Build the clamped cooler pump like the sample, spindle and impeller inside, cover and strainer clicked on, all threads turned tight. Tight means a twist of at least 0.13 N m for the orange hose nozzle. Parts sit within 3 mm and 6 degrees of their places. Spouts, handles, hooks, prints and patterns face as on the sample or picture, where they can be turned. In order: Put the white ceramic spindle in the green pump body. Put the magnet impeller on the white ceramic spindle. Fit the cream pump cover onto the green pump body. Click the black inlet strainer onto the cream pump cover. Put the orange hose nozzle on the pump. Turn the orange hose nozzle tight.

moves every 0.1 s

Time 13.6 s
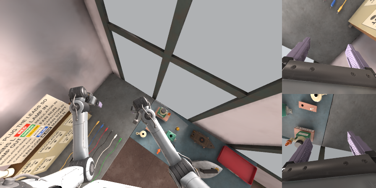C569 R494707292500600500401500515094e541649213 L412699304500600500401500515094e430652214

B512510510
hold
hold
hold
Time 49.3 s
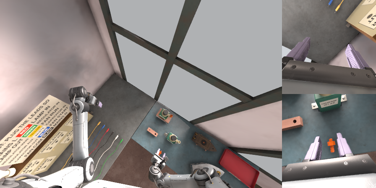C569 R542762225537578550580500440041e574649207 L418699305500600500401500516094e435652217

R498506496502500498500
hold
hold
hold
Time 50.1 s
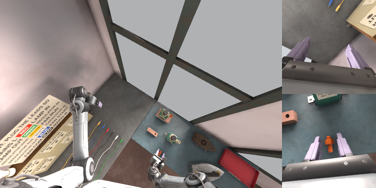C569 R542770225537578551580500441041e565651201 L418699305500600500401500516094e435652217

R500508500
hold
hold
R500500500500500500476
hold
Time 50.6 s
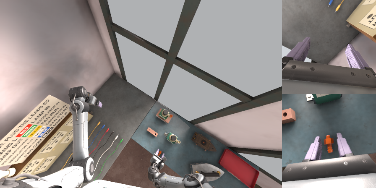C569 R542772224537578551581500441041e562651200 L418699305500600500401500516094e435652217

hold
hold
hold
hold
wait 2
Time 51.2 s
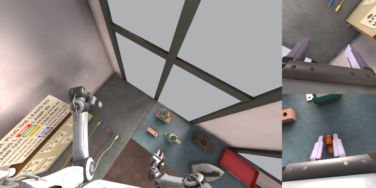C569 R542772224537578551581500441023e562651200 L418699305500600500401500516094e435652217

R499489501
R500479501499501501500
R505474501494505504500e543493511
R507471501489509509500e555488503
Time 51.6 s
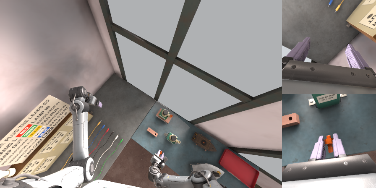C569 R542764224536581546579500438023e573650204 L418699305500600500401500516094e435652217

R509472504487513512500
R510478507486517515500e554481484
R509481508487521517500e546481475
R510481508488524517500e535482469
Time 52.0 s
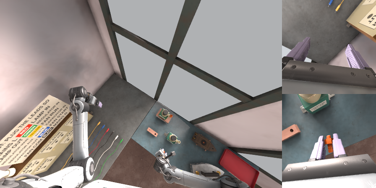C569 R546754227525595520560500420023e597642197 L418699305500600500401500516094e435652217

R512482508490525517500e524485468
R513482507492527518500e517487471
R514483506494528519500e512489472
R515485507495528519500e509490475
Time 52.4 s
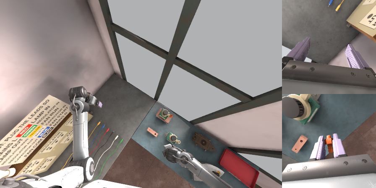C569 R552745230502600502523501403023e605636184 L418699305500600500401500516094e435652217

R516486508497528519500
R518488509500527520500
R518491510502527521500
R519494510505526522500
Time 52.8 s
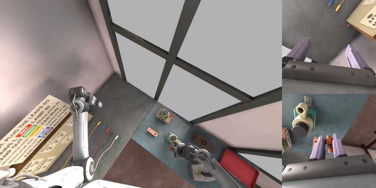C569 R559740234472596506480500402023e611630176 L418699305500600500401500516094e435652217

R518495511508523523500
R519497511510521524500
R522500513512518524500
R527503516514513523500
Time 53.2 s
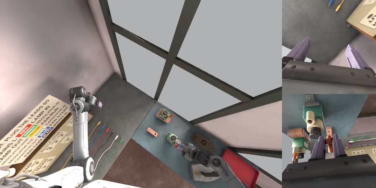C569 R568739239446578531449499414023e612626170 L418699305500600500401500516094e435652217

R529506517513508519500
R520514513508504510500
R509519506
R501513502
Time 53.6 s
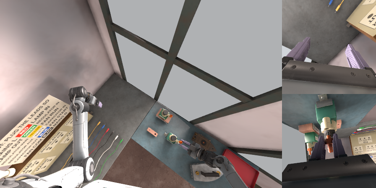C569 R577745244436563545443500418023e609632179 L418699305500600500401500516094e435652217

R501504500499500500500
hold
hold
R498502500
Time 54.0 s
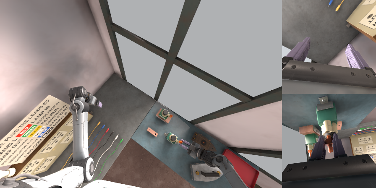C569 R578746244436563544443500418023e608633180 L418699305500600500401500516094e435652217

R498505499
R499506499501500500500
R500506500
R500507501
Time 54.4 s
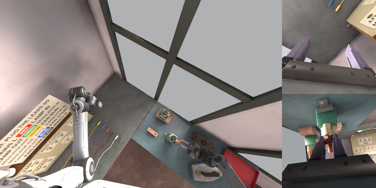C569 R577748244436562545443500418023e607634182 L418699305500600500401500516094e435652217

R500507500
hold
hold
R500500500
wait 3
R500500500500500500510
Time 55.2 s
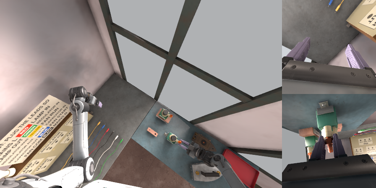C569 R577749244436563545443500418023e606635183 L418699305500600500401500516094e435652217

R500500500500500500508
hold
hold
hold
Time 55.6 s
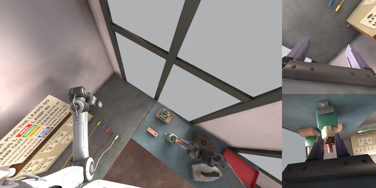C569 R577749244436563545443500418031e606635183 L418699305500600500401500516094e435652217

hold
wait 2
R499501500496500494500
R499502500491500488500
R500501500487500483500
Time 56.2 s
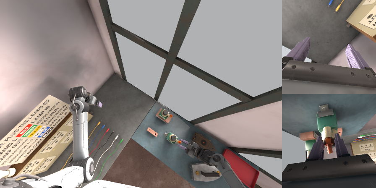C569 R577750244445574538443500418031e607634180 L418699305500600500401500516094e435652217

R500499500485500479500
R500499501484500477500
R500500500484500476500
R500500500484500476500
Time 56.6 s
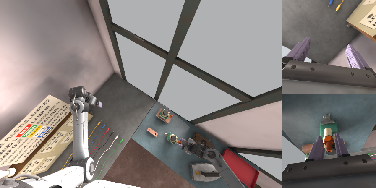C569 R577749244475595518443500418031e609632177 L418699305500600500401500516094e435652217

R500499500484499477500
R500499500488490481500
R501500500492479486500
R501500500496467492500
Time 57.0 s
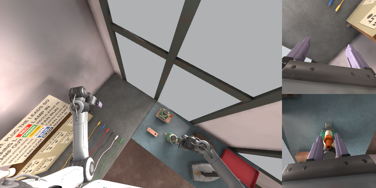C569 R577749244499600501463500407031e607635185 L418699305500600500401500516094e435652217

R500500500499457497500
R501500499499453499500
R500500500499453500500
R500501501500454501500
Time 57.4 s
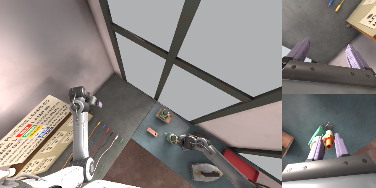C569 R577749244500600500533500406031e612632194 L418699305500600500401500516094e435652217

R500501500500454500500
R500500499500453500500
R499499500500453500500
R501500500500453500500
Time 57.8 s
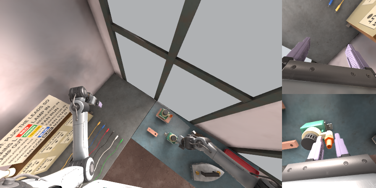C569 R577749244500600500587500451031e616628201 L418699305500600500401500516094e435652217

R500500500500453500500
R500500500500454500500
R500500500500454500500
R500500500500453500500
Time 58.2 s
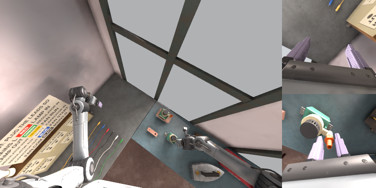C569 R577749244500600500598500522031e618625208 L418699305500600500401500516094e435652217

R500500500500453500500
R499500500499453500500
R499500500499453500500
R500500500500453500500
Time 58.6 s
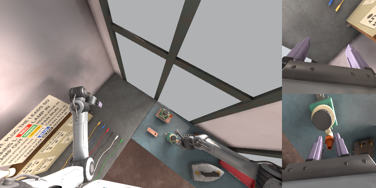C569 R577749244500600500558500581031e619622215 L418699305500600500401500516094e435652217

R500500500500455500500
R500500500500462500500
R500500500500472500500
R500500499500485500500
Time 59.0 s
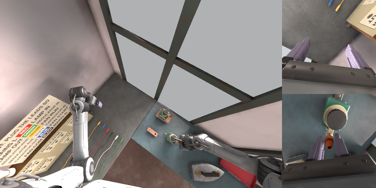C569 R577749244500600500510500599031e619620220 L418699305500600500401500516094e435652217

hold
hold
R500499501
hold
R501499501
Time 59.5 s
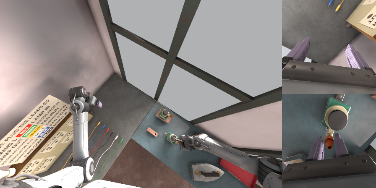C569 R577749244500600500509500600031e619620220 L418699305500600500401500516094e435652217

R501499501500501500486
hold
hold
hold
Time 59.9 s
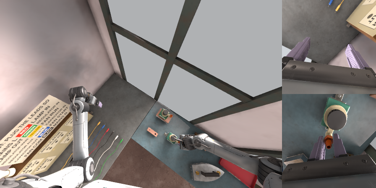C569 R577749244500600500510500599021e619620220 L418699305500600500401500516094e435652217

hold
hold
R500500501500502500500
R500500501500513500500
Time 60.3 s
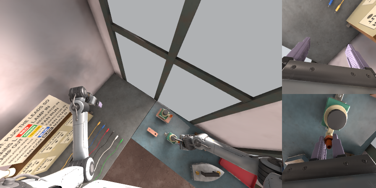C569 R577749244500600500514500599021e619620220 L418699305500600500401500516094e435652217

R500500501500527500500
R500500500500539500500
R500500500500546500500
R500500500500549500500
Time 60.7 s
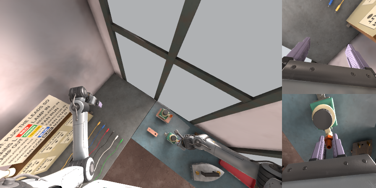C569 R577749244500600500569500572021e619622215 L418699305500600500401500516094e435652217

R500500500500550500500
R500500500500550500500
R500500500500550500500
R500500500500550500500
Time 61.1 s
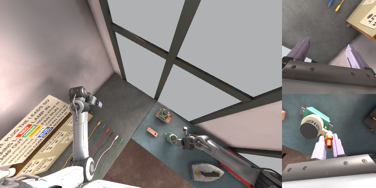C569 R577749244500600500600500503021e618625208 L418699305500600500401500516094e435652217

R500500500500550500500
R500500500500550500500
R499500500500550500500
R499500500500550500500
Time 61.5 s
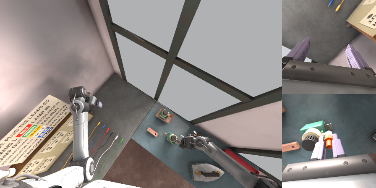C569 R577749244500600500573500432021e616628201 L418699305500600500401500516094e435652217

R499500500500550500500
R499500500500550500500e489510480
R499500501500549500500
R499500501500550500500
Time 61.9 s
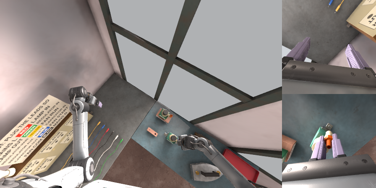C569 R577749244500600499505499400021e611632193 L418699305500600500401500516094e435652217

R499500501500550500500
R499500501500550500500
R499500501500550500500
R499500502500550500500
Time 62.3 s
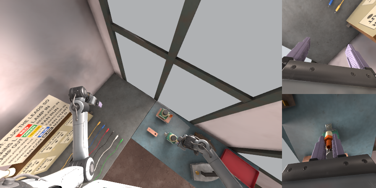C569 R577749244500600500433500426021e604637184 L418699305500600500401500516094e435652217

R499500502500550500500
R499500502500549500500
R500500502500550500500
R500500502500550500500
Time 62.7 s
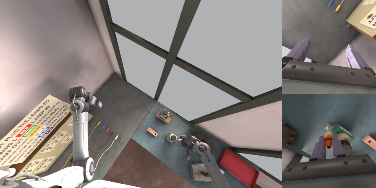C569 R577749244500600500400500493021e593641176 L418699305500600500401500516094e435652217

R500500502500550500500
R500500502500550500500
R500500502500549500500
R501500502500549500500
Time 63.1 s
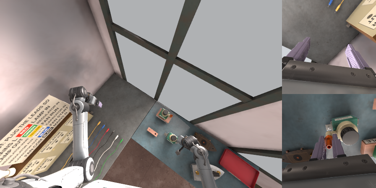C569 R577749244500600500424500565021e577645170 L418699305500600500401500516094e435652217

R501500502500550500500
R501500502500550500500
R501500502500548500500
R501500501500540500500
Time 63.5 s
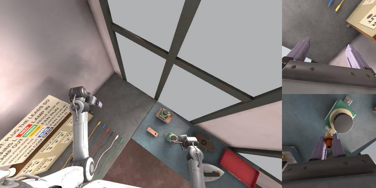C569 R577749244500600500489500599021e560647169 L418699305500600500401500516094e435652217

R501500501500530500500
R501500501500517500500
hold
hold
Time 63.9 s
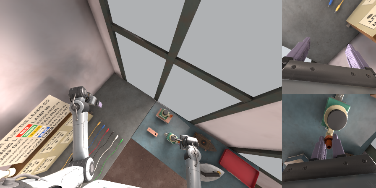C569 R577749244500600500511500599021e553648170 L418699305500600500401500516094e435652217

R501500501500499500510
hold
hold
hold
R499500500500497500500
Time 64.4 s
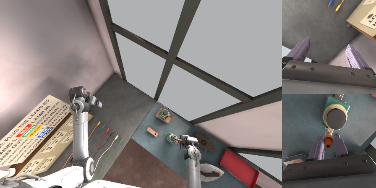C569 R577749245500600500510500599031e553648170 L418699305500600500401500516094e435652217

R499500500500486500500
R500500500500473500500
R500500500500461500500
R500500500500453500500e536497498
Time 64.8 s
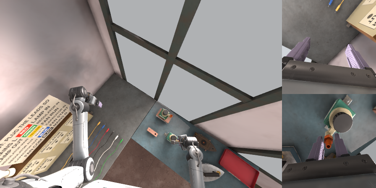C569 R577749245500600500472500596031e561647169 L418699305500600500401500516094e435652217

R500500500500451500500
R500500500500450500500
R499500500500450501500
R500500500499451501500
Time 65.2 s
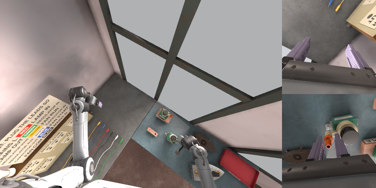C569 R577749245500600500413500549031e578645170 L418699305500600500401500516094e435652217

R500500500499451500500
R500500501500451500500
R500500500500451500500
R500500500500451501500
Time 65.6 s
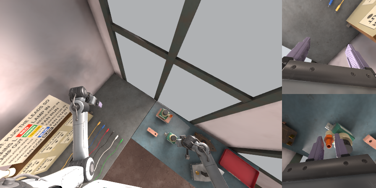C569 R577749245501600500403501474031e594641177 L418699305500600500401500516094e435652217

R500500500500450501500
R500500500500450500500
R500500500500451500500
R500500500500451500500
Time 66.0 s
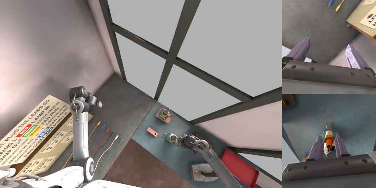C569 R577749245500600500449500414031e605636185 L418699305500600500401500516094e435652217

R500500500500450500500
R500500500500451500500
R500500500499451500500
R500500500499450500500
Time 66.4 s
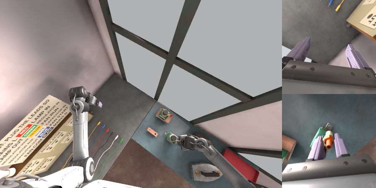C569 R577749244500600500524500403031e612632194 L418699305500600500401500516094e435652217

R499500501500450500500
R500500500500451500500
R500500500500451501500
R500499500500450500500
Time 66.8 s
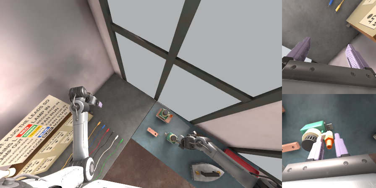C569 R577749244500600500585500447031e616628202 L418699305500600500401500516094e435652217

R500500500500450500500
R499500500500450500500
R500500500500450500500
R500500500500450500500
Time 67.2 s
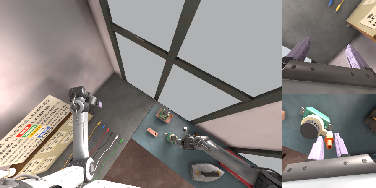C569 R577749244500600500598500522031e618625209 L418699305500600500401500516094e435652217

R500500500500450500500
R500500500500451500500
R500500500499450500500
R499499500499451500500
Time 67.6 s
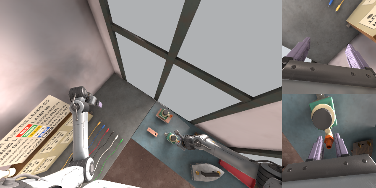C569 R577749244500600500554500584031e619622216 L418699305500600500401500516094e435652217

R500499501500460500500
R500500500500469501500
R500501500500483501500
R500500500500495500500
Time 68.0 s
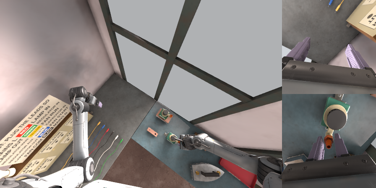C569 R577749245500600500510500599031e619620221 L418699305500600500401500516094e435652217

hold
R499500500500500500486
hold
R500500500
hold
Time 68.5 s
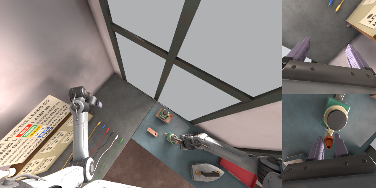C569 R577749245500600500509500600025e619620221 L418699305500600500401500516094e435652217

hold
hold
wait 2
R500500501500514500500
R500500501500529500500
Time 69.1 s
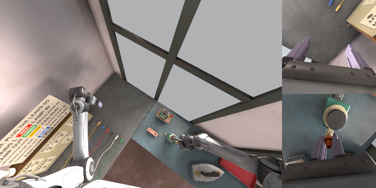C569 R577749244500600500518500598021e619620220 L418699305500600500401500516094e435652217

R500500501500539500500
R500500500500546500500
R500500500500550500500
R500500500500550500500
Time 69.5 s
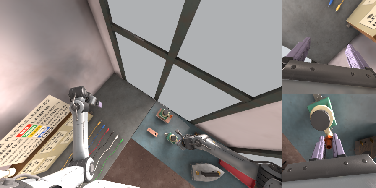C569 R577749244500600500576500565021e619623213 L418699305500600500401500516094e435652217

R500500500500550500500
R500500500500550500500
R500500500500550500500
R500500500500550500500
